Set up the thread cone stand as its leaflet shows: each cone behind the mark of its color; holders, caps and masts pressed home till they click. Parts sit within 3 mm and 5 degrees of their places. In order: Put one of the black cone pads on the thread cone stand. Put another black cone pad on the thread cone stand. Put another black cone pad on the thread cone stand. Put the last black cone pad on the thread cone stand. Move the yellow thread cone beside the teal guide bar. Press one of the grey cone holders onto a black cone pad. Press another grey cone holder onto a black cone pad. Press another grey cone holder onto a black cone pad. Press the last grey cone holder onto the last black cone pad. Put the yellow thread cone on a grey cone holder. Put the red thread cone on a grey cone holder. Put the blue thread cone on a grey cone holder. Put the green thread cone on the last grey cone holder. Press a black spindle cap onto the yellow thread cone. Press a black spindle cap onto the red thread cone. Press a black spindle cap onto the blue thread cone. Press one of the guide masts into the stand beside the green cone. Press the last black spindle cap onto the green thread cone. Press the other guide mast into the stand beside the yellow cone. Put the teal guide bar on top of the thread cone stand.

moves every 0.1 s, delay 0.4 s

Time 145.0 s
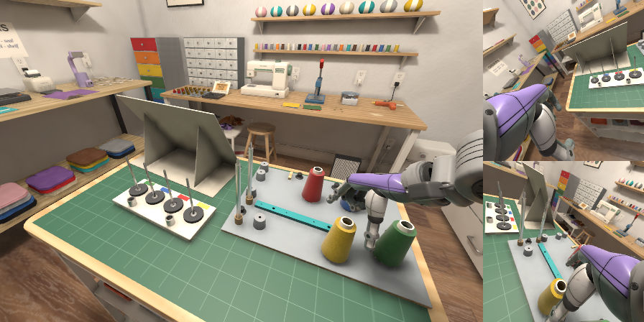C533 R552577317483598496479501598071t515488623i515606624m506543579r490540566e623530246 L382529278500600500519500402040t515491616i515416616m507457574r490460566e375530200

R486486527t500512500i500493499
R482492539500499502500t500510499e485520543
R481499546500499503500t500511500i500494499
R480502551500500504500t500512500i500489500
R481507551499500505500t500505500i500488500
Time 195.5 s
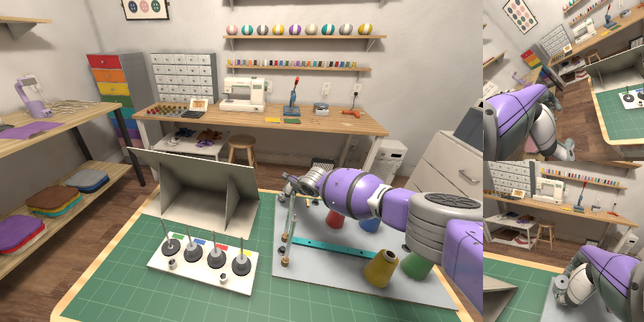C533 R540633393463592513533500594013t515528624i515567625m507544570r490541562e578562299 L380530286500600500519500402040t515491616i515416616m507457574r490460566e374529206

R495478502
R491466502500499500500
R488459502500497500500m500501498r500501499e507479504
R486452502500494500500e507475504
R484451501500491500500e505477504
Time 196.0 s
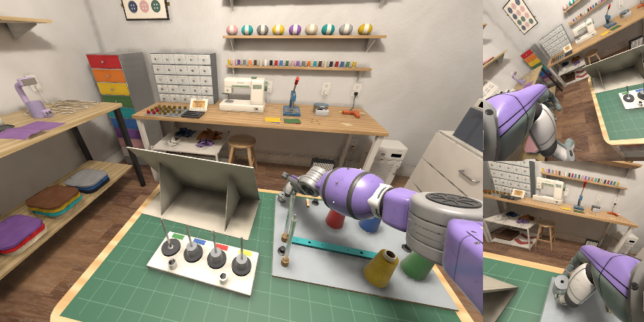C533 R539630394463592513533500594013t515528624i515567625m507544565r490542557e579560299 L380530286500600500519500402040t515491616i515416616m507457574r490460566e374529206

R482448500500490500500e503478504
R480448498500489500500e500478505
R477451496500487500500
R475452494500486500500
R472454491499486500500
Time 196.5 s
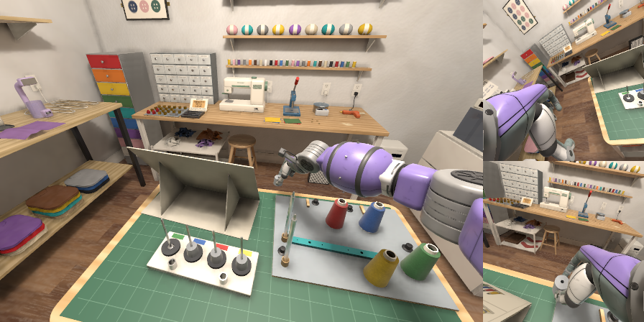C533 R533609394462592510526500597013t515528624i515567625m507545563r490543556e582551301 L380530286500600500519500402040t515491616i515416616m507457574r490460566e374529206

R470455489499486500500
R467459486500485500500
R464463483500485500500e489484505
R462469479499485500500e488485505
R460474477499484500500e487489504
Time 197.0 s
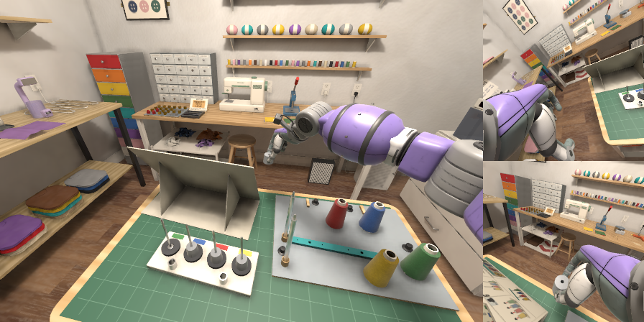C533 R521583391461592502503500600013t515528624i515567625m507545563r490543556e580541303 L380530286500600500519500402040t515491616i515416616m507457574r490460566e374529206

R459480474500484501500e487493505
R457483472500484501500e485494505
R458488471500485500500e484496505
R456490469500484500500e482497505
R456493469499484500500e479498505
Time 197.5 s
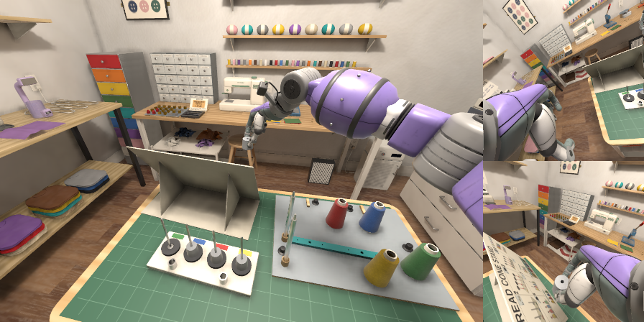C533 R502565381463592490476500597013t515528624i515567625m507545563r490543556e574533305 L380530286500600500519500402040t515491616i515416616m507457574r490460566e374529206

R456493470500485500500e477498505
R456497469500485500500e475500505
R458503469499485500500e475503504
R458510470499486501500e474506504
R460519472500486500500e474510503
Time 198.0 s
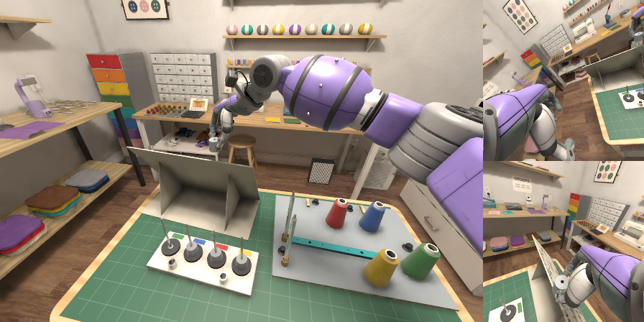C533 R476558363467592479446500584013t515528624i515567625m507545563r490543556e562531309 L380530286500600500519500402040t515491616i515416616m507457574r490460566e374529206

R465529475500487500500e476516502
R470536479500488500500e479520500
R477544484500489501500e482525499
R484548489500489501500
R490547493500491500500
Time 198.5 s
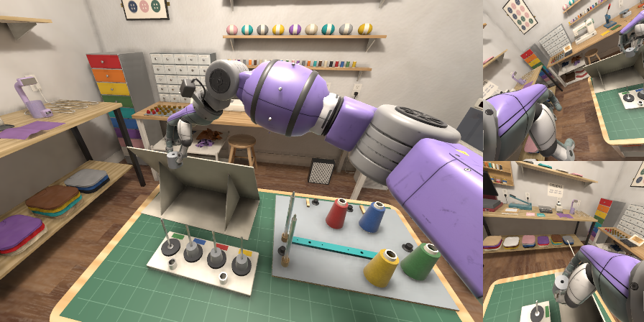C533 R456561348474592472427500569013t515528624i515567625m507545563r490543556e551533310 L380530286500600500519500402040t515491616i515416616m507457574r490460566e374529206

R495541496500493500500
R498533499500496500500
R499523500500498500500
R500512500
hold
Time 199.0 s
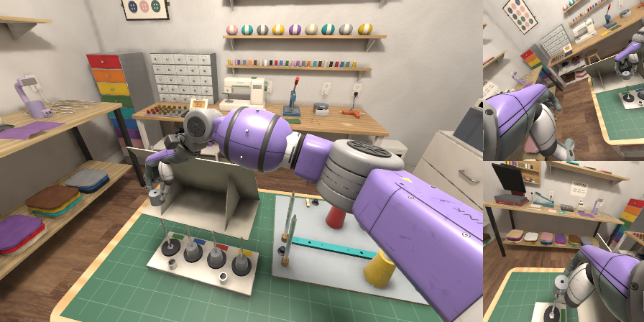C533 R445584341480592467415500553013t515528624i515567625m507545563r490543556e542546310 L380530286500600500519500402040t515491616i515416616m507457574r490460566e374529206

hold
hold
hold
R500504501
R500508501
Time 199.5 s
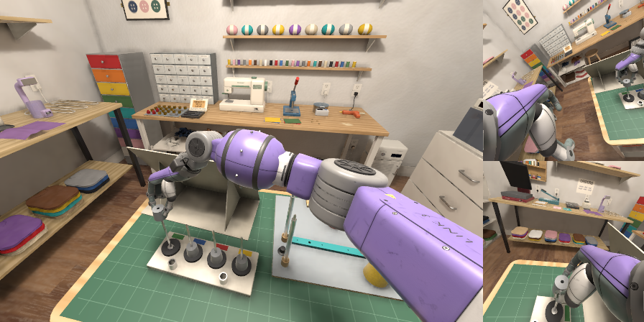C533 R445595340481592466413500549013t515528624i515567625m507545563r490543556e540552308 L380530286500600500519500402040t515491616i515416616m507457574r490460566e374529206

R500510500500500501500
R500511500
R500515500
R500521500e498507498
R500531500
R500538500
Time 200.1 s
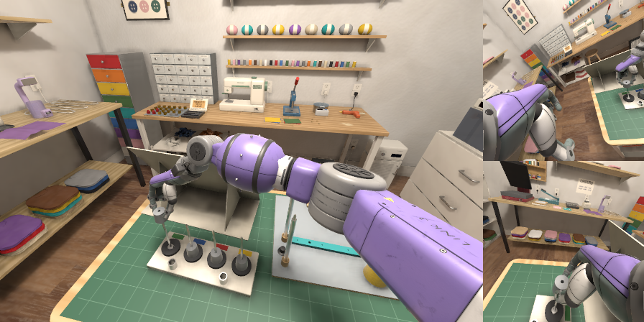C533 R445598340480592466413500549013t515528624i515567625m507545563r490543556e539554308 L380530286500600500519500402040t515491616i515416616m507457574r490460566e374529206

R500542500
R500538500
R500532500
R500525500
R500517500
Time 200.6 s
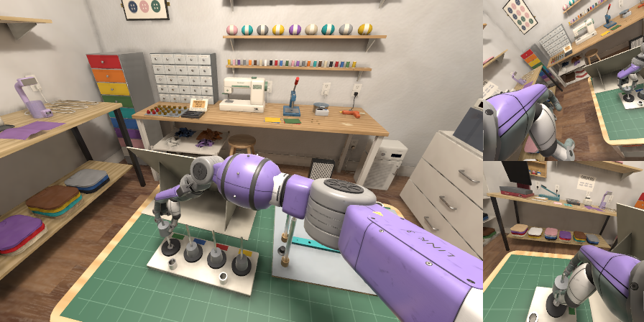C533 R445613340480592466413500549013t515528624i515567625m507545563r490543556e538560306 L380530286500600500519500402040t515491616i515416616m507457574r490460566e374529206

R501514500
R500512500
R500513500t498515496
R501513499
hold
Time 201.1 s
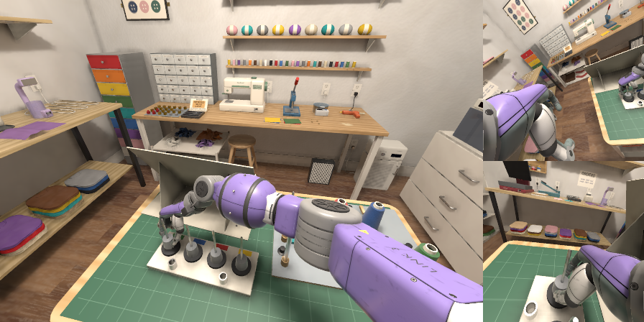C533 R444626341480592466413499549013t517527624i515566624m507545563r490543556e533568302 L380530286500600500519500402040t515491616i515416616m507457574r490460566e374529206

R501505500
hold
hold
R501501500
R501498500
R500498500
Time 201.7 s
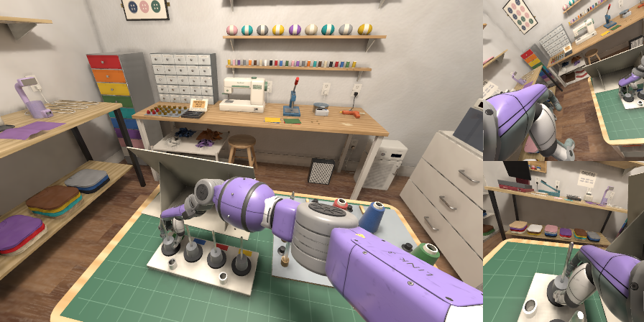C533 R444629341480592466413499549014t516527624i515566624m507545563r490543556e532569302 L380530286500600500519500402040t515491616i515416616m507457574r490460566e374529206

hold
hold
R501497500
R501496500
hold
hold
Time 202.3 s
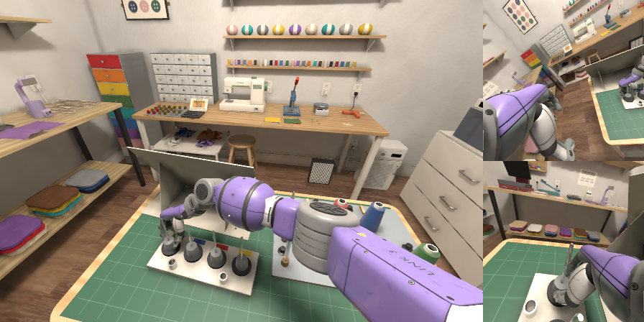C533 R445628340480592466413500549013t515527624i515566625m507545563r490543556e533569302 L380530286500600500519500402040t515491616i515416616m507457574r490460566e374529206

R501498501t500507498i501492498
R500499501t501500500i500499500
Rt500499500i500501500
Rt500499500i500502500
Rt500498500i500502500
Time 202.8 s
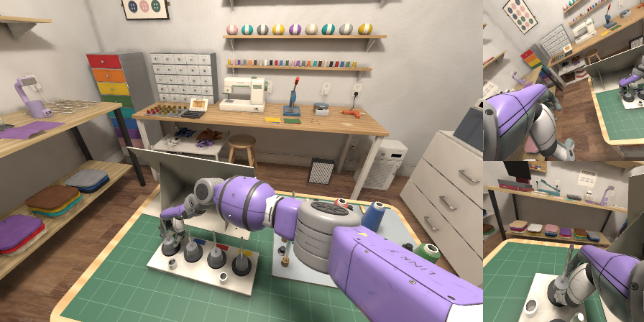C533 R445628340480592466413500549013t514528624i515567625m507545563r490543556e533569302 L380530286500600500519500402040t515491616i515416616m507457574r490460566e374529206

Rt500498500i500503500
Rt500493500i500506500m500499504r500499504
Rm500499506r500498506
Rm500500506r500498507
R501498500t501498500m500500506r500499505
